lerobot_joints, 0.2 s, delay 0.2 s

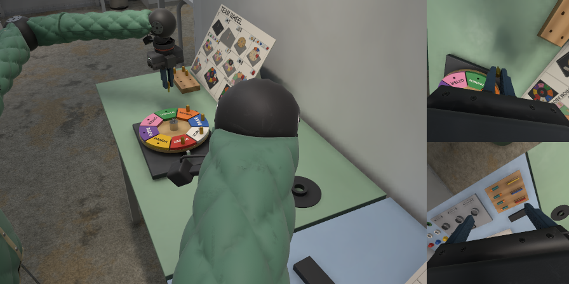R joints 119 59 -91 119 -65 103 -110, 598 -266 287, 0 0 -100, 11 99 0, 110. L joints 125 83 -116 114 97 -97 -42, 614 565 113, 1 1 -100, 95 31 1, 11. Torso joints 488. Base. Camera 474 -559 706, 20 77 -60, 97 -26 -1
{"right_j1.pos": 119.2, "right_j2.pos": 58.6, "right_j3.pos": -91.0, "right_j4.pos": 119.2, "right_j5.pos": -64.8, "right_j6.pos": 102.9, "right_j7.pos": -110.2, "right_grip.pos": 100, "left_j1.pos": 125.3, "left_j2.pos": 83.4, "left_j3.pos": -115.6, "left_j4.pos": 113.7, "left_j5.pos": 96.6, "left_j6.pos": -96.6, "left_j7.pos": -42.1, "left_grip.pos": 10, "t1.pos": 488.4, "forward.pos": 0.0, "left.pos": 0.0, "turn_left.pos": 0.0}

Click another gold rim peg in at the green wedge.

{"right_j1.pos": 119.2, "right_j2.pos": 58.5, "right_j3.pos": -91.0, "right_j4.pos": 119.2, "right_j5.pos": -64.8, "right_j6.pos": 102.9, "right_j7.pos": -110.1, "right_grip.pos": 100, "left_j1.pos": 122.7, "left_j2.pos": 81.8, "left_j3.pos": -113.7, "left_j4.pos": 121.0, "left_j5.pos": 98.2, "left_j6.pos": -94.6, "left_j7.pos": -30.7, "left_grip.pos": 0, "t1.pos": 488.4, "forward.pos": 0.0, "left.pos": 0.0, "turn_left.pos": 0.0}
